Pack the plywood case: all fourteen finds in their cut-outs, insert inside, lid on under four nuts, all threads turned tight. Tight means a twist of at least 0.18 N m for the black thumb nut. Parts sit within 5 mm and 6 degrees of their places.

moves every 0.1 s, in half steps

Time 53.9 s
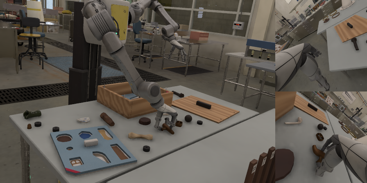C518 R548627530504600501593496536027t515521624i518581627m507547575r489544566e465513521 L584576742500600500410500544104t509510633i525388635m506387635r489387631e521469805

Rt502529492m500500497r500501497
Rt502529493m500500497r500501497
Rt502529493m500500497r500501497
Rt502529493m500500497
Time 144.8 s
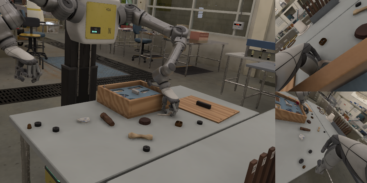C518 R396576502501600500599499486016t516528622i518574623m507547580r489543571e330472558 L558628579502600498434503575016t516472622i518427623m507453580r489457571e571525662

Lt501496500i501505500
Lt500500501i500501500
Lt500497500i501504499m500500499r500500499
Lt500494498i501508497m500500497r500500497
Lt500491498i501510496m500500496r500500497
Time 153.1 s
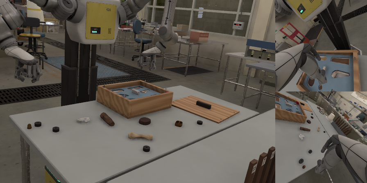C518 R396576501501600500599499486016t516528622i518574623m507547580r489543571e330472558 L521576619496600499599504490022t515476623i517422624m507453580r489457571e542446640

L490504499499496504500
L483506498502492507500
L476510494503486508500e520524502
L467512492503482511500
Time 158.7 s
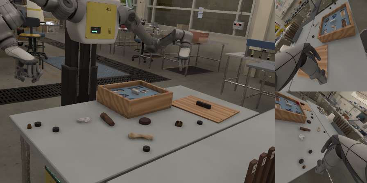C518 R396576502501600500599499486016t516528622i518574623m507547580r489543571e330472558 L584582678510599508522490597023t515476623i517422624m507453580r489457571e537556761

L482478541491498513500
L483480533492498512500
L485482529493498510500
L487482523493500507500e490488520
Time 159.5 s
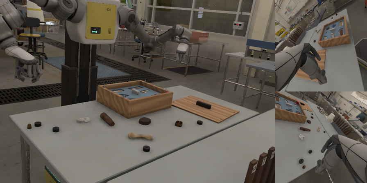C518 R396576502501600500599499486016t516528622i518574623m507547580r489543571e330472558 L579576687500600500522500598023t515476623i517422624m507453580r489457571e531554769

hold
hold
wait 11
Re499502499
Re499502499
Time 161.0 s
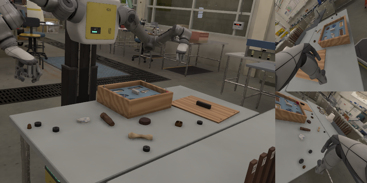C518 R396576502501600500599499486016t516528622i518574623m507547580r489543571e330472558 L579576687500600500522500598023t515476623i517422624m507453580r489457571e531554769

Re499502499
Re499502499
Re499502499
Re499502499
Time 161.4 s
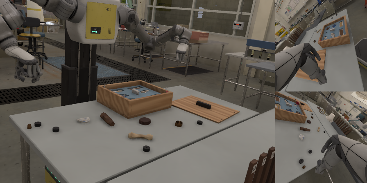C518 R396576502501600500599499486016t516528622i518574623m507547580r489543571e330472558 L579576687500600500522500598023t515476623i517422624m507453580r489457571e531554769

Re499502499
Re499502499
Re499502499
Re499502499
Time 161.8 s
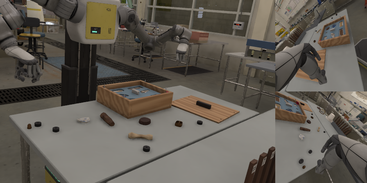C518 R396576502501600500599499486016t516528622i518574623m507547580r489543571e330473558 L579576687500600500522500598023t515476623i517422624m507453580r489457571e531554769

Re494506500
hold
hold
R497506503 L500498503
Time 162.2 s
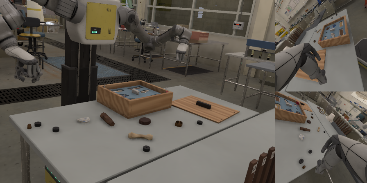C518 R396576502501600500599499486016t516528622i518574623m507547580r489543571e329474559 L579576687500600500522500598023t515476623i517422624m507453580r489457571e531554769

R499516501
R499532501
R499548501
R499566501
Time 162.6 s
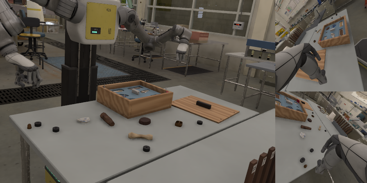C518 R396584502501600500599499486016t516528622i518574623m507547580r489543571e332475555 L579576687500600500522500598023t515476623i517422624m507453580r489457571e531554769

R499582501
R499594501
R499598501499500499500
R499596501e522570466
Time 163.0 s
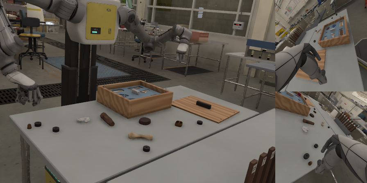C518 R396602502501600500599499486016t516528622i518574623m507547580r489543571e340483545 L579576687500600500522500598023t515476623i517422624m507453580r489457571e531554769

R499590501e507578480
R496574504e502568489
R497556503499500499500e500556494
R499536501
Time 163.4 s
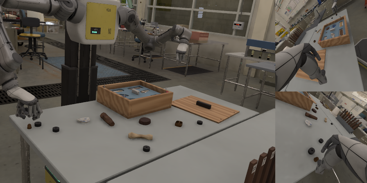C518 R396619502502600500599498486016t516528622i518574623m507547580r489543571e341497542 L579576687500600500522500598023t515476623i517422624m507453580r489457571e531554769

R500522503
R501508501
hold
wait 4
R499498499
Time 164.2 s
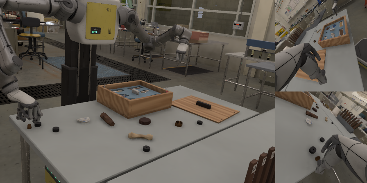C518 R396621502502600499599498486016t516528622i518574623m507547580r489543571e341500542 L579576687500600500522500598023t515476623i517422624m507453580r489457571e531554769

hold
hold
hold
R500504503501500499500
R501510501
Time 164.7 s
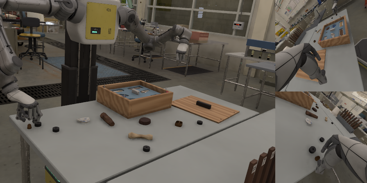C518 R396622501502600500599498486016t516528622i518574623m507547580r489543571e341501542 L579576687500600500522500598023t515476623i517422624m507453580r489457571e531554769

R501520501500500497500e494530503 Le501502499
R501526501e492534506
R497524503e497532503
R499514501e497522503
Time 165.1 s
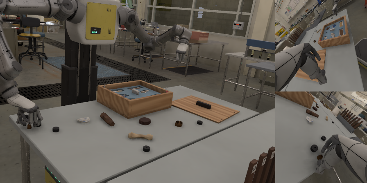C518 R396627501503600500599497486016t516528622i518574623m507547580r489543571e341506543 L579576687500600500522500598023t515476623i517422624m507453580r489457571e531554769

R499506501
R500502503
hold
Rt500501500i500499500
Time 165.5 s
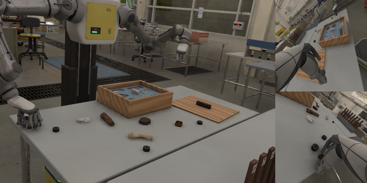C518 R396628501503600500599497486016t516528622i518574623m507547580r489543571e340508543 L579576687500600500522500598023t515476623i517422624m507453580r489457571e531554769

Rt500504500i500496500
hold
Rt501504500i501496500
Rt501504500i501495500
Rt501504500
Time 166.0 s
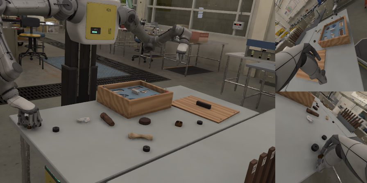C518 R396628501503600500599497486009t517533622i518569623m507547580r489543571e340508543 L579576687500600500522500598023t515476623i517422624m507453580r489457571e531554769

Rt501504500i500495500
Rt501504500i500495500
Rt500504500
Rt500501500i500499499
Rt500504499i501496498m500500498r500500498
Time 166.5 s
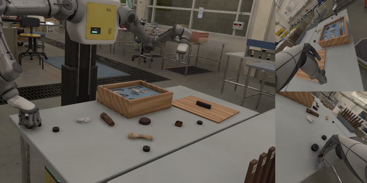C518 R396628501503600500599497486004t517536622i518565624m507547580r489543571e340508543 L579576687500600500522500598023t515476623i517422624m507453580r489457571e531554769

Rt500507497i501493496m500500496r500500497
Rt500507498r500500497
Rt500508497i501492497m500500497r500500497
Rt500508498i501493498m500500497r500500497
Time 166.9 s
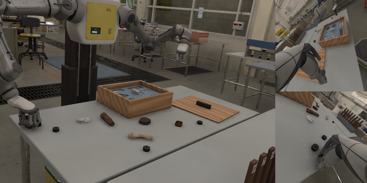C518 R396628501503600500599497486003t517536622i519564623m507547576r489544568e340508543 L579576687500600500522500598023t515476623i517422624m507453580r489457571e531554769

Rt500508498m500500497r500500497
Rt500508497m500500497r500500497
R499498501t500508497m500500497r500501497
R499490501
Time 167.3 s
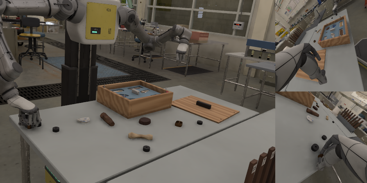C518 R396628501503600500599497486003t517536622i519564623m507547572r489544564e340508543 L579576687500600500522500598023t515476623i517422624m507453580r489457571e531554769

R499478501t500508497m500500497r500501497
R502466504e490474505
R506454505500498500500e486470509
R518438516t500508497m500501498r500502499e481460515
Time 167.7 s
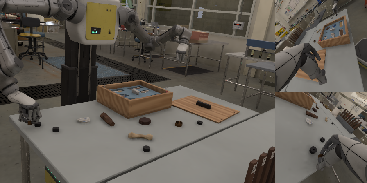C518 R397621502503600500599497487003t517536622i519564624m507547569r489545561e338503544 L579576687500600500522500598023t515476623i517422624m507453580r489457571e531554769

R530424524500496500500e482446516
R543418533500494500500
R554414538500494500500
R563424546500492500500
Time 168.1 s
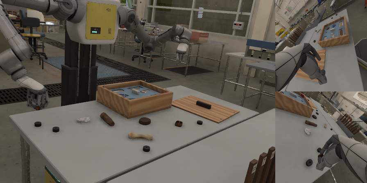C518 R405605508503600500599497490003t517536622i519564624m507548567r489547560e336490547 L579576687500600500522500598023t515476623i517422624m507453580r489457571e531554769

R572436551500492500500
R578450557500492500500
R582462561501490499500
R585476564501490499500
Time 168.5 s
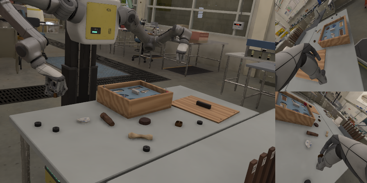C518 R421594519502600500600498497003t517536622i519564624m507548567r489547560e337485547 L579576687500600500522500598023t515476623i517422624m507453580r489457571e531554769

R588488563501490499500
R590494565500490497500
R588498563499490499500
R587500565499490499500
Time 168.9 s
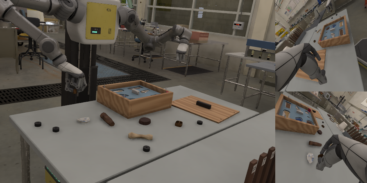C518 R440592533502600500600498504003t517536622i519564624m507548567r489547560e342495542 L579576687500600500522500598023t515476623i517422624m507453580r489457571e531554769

R587498565500490497500
R585498564500490497500
R587498562501488499500e562560467
R588498563500488500500e576560466
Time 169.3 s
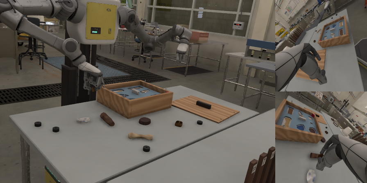C518 R457592545503600501599497511003t517536622i519564624m507548567r489547560e352508536 L579576687500600500522500598023t515476623i517422624m507453580r489457571e531554769

R587500565500490500500e579556469
R587498565500490497500t500508497m500501500
R585498564500490497500t500508497
R585498564500490500500t500508497
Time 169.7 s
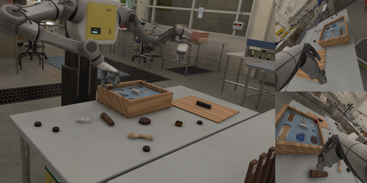C518 R475592558503600501598497519003t517536622i519564624m507548567r489547560e370520530 L580576687500600500522500598023t515476623i517422624m507453580r489457571e531554769

R587498565500488500500t500508497
R587498565499488499500t500508497
R587500562499490499500t500508497
R584504562500490497500t500508497
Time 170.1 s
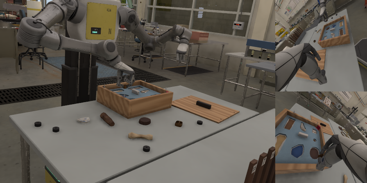C518 R494592571502600501596498527004t517536622i519564624m507549567r489547560e392530529 L580576687500600500522500598023t515476623i517422624m507453580r489457571e531554769

R584510562501490499500t500508497
R578524560501490499500t500508497e602532519
R572536554499490499500t500508497
R559546545499492499500t500508497
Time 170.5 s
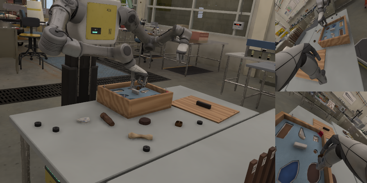C518 R514598585502600501594498535004t517536622i519564624m507549567r489547560e413537532 L580576687500600500522500598023t515476623i517422624m507453580r489457571e531554769

R547548534t500508497
R530540524500496497500t500508497
R515524513t500508497
R506510505t500508497
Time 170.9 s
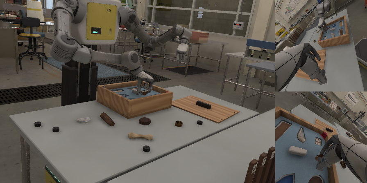C518 R522606591502600501593498538004t517536622i519564624m507549567r489547560e421544537 L580576687500600500522500598023t515476623i517422624m507453580r489457571e531554769

R499504501t500508497
Rt500508497
Rt500508497
Rt500508497
Rt500508497
Rt500508497
R496498499t500508497
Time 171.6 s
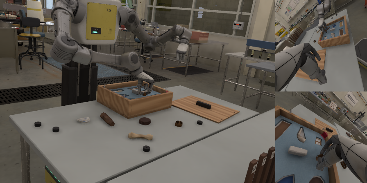C518 R522606591503600501593497538004t517536622i519564624m507549567r489547560e421544538 L580576687500600500522500598023t515476623i517422624m507453580r489457571e531554769

Rt500508497
Rt500508497
Rt500508497
Rt500508497
R500502500t500508497
R503510500501500501500t500508497
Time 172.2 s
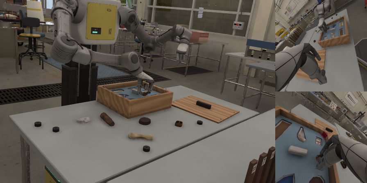C518 R522606591503600501593497538004t517536622i519564624m507549567r489547560e421544538 L580576687500600500522500598023t515476623i517422624m507453580r489457571e531554769

R503514500t500508497
R500516500t500508497
R497512500t500504499i501497499
Rt500499500i500499500
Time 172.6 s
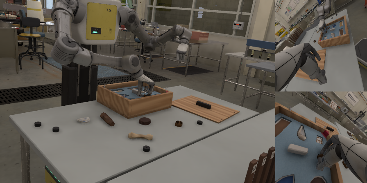C518 R523610591502600502593498538004t517536622i519564624m507549567r489547560e422546539 L580576687500600500522500598023t515476623i517422624m507453580r489457571e531554769

Ri500501500
Rt500499500
Rt500499500i500501500
Ri500501500
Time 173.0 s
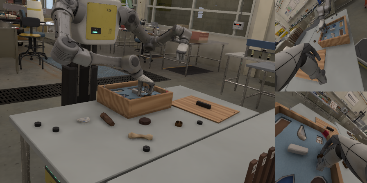C518 R523610591502600502593498538006t517535622i519566624m507549567r489547560e422546539 L580576687500600500522500598023t515476623i517422624m507453580r489457571e531554769

Rt499495500i499505500m500500501
Rt499495500i499506500m500499506r500498505
Rr500497507
Rm500500506r500497507
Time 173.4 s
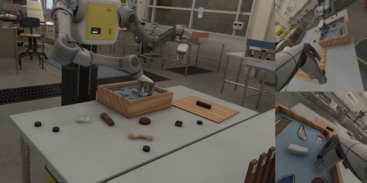C518 R523610591502600502593498538013t516530623i518571624m507548572r489545565e422546539 L580576687500600500522500598023t515476623i517422624m507453580r489457571e531554769

Rm500500506r500499506
Rm500499506
hold
Rr500500501
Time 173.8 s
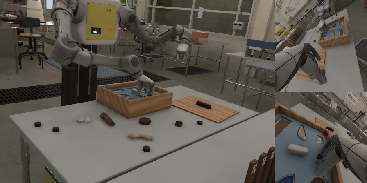C518 R523610591502600502593498538014t516529623i518572624m507547579r489544570e422546539 L580576687500600500522500598023t515476623i517422624m507453580r489457571e531554769

Rm500500501
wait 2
R497488500
R497476500
R499454499
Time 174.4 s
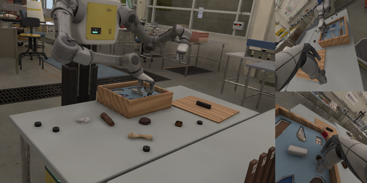C518 R523607591502600502593497538014t516529623i518572624m507547580r489543571e422545538 L580576687500600500522500598023t515476623i517422624m507453580r489457571e531554769

R499438499
R497428500
R497428500
R497446500
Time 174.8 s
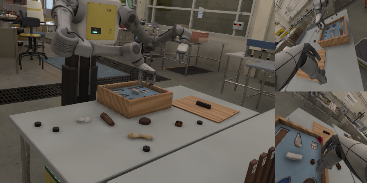C518 R523594591502600501593497538014t516529623i518572624m507547580r489543571e423537534 L580576687500600500522500598023t515476623i517422624m507453580r489457571e531554769

R499466501
R497482500
R497494500
hold
hold
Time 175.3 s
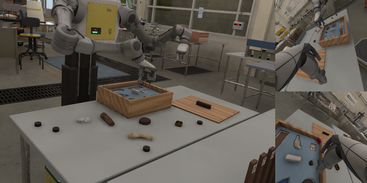C518 R523590591502600502593497538014t516529623i518572624m507547580r489543571e424534533 L580576687500600500522500598023t515476623i517422624m507453580r489457571e531554769

hold
Rt499497503i500505504m499500505
Rt497487510i501518511m499504522
Rt494472511i504530511m498526545
Rt494468507i506531506m500551547
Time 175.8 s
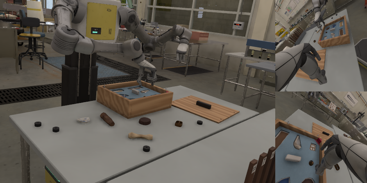C518 R523590591502600502593498538053t512510634i520598636m505560617r489543571e424534533 L580576687500600500522500598023t515476623i517422624m507453580r489457571e531554769

Rt496474501i506518501m501559530
Ri505509498m502536509
Rm501519501
hold
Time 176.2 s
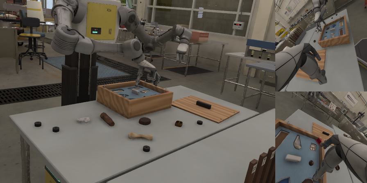C518 R523590591502600502593498538102t509490633i525608636m507610635r489543571e424534533 L580576687500600500522500598023t515476623i517422624m507453580r489457571e531554769

Rt500502500i500502499m500497500
R497500494500498500500t501506501i500499500m500490500
R498502485500496500500t501509501i500496499m500489500
R498508469500490500500t502510500i500495499m500490500
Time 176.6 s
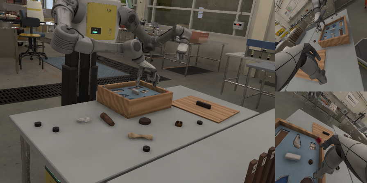C518 R523590590502600502592498539090t510496634i525604637m507602636r489543571e423533533 L580576687500600500522500598023t515476623i517422624m507453580r489457571e531554769

R498512455500486500500t502510500m500495500e494464486
R497516438500482500500t500503500i500495499m500496500e496450483
R498520425500476500500t500503500i501498500
R498524412500472500500i501497500
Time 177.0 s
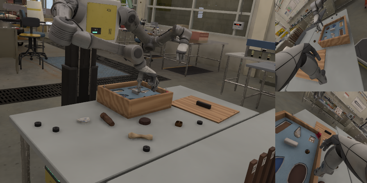C518 R523595575501600502584498554076t511505634i526598636m507596636r489543571e422524530 L580576687500600500522500598023t515476623i517422624m507453580r489457571e531554769

R498526404500472500500i500501500m500499500
R499532402500472500500t500506500i500497500m500496500r500500499
R499536408500472500500t500501500i500499500m501500500r500500501
R498548425500474500500t500501500i500500499m500500499r500500501
